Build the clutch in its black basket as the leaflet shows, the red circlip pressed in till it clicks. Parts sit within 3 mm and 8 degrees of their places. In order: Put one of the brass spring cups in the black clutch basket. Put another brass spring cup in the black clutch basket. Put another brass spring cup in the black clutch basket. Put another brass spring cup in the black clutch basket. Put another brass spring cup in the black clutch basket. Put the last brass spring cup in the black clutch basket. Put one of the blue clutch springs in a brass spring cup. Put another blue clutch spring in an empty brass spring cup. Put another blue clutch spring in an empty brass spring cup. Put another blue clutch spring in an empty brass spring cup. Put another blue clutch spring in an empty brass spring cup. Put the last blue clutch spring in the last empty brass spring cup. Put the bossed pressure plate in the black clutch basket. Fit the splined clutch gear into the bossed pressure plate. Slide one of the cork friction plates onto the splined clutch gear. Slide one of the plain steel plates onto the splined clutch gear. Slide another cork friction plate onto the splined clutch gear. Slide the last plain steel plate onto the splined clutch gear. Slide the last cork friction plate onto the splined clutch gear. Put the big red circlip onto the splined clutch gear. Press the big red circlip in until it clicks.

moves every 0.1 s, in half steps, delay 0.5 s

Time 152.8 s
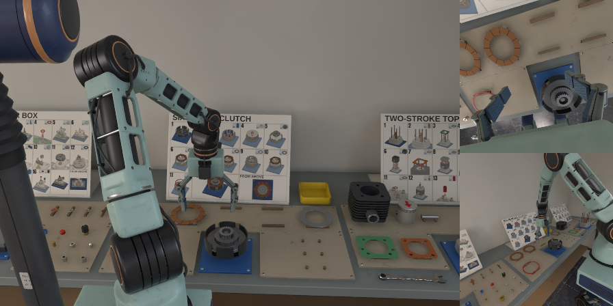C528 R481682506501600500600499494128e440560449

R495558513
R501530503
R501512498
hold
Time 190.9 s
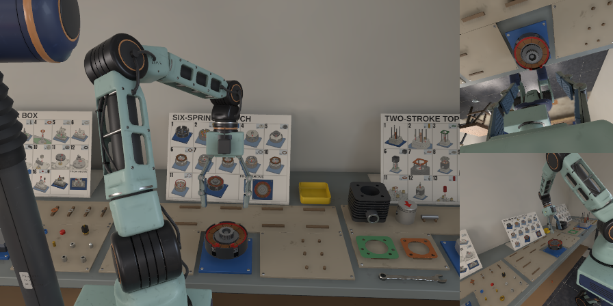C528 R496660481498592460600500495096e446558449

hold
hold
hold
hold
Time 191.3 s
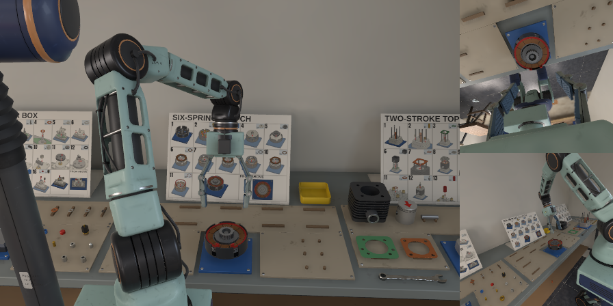C528 R496660481498592460600500495096e446558449

hold
hold
hold
hold
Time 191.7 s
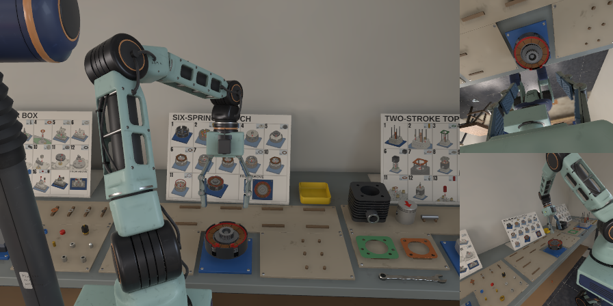C528 R496660481498592460600500495096e446558449

done
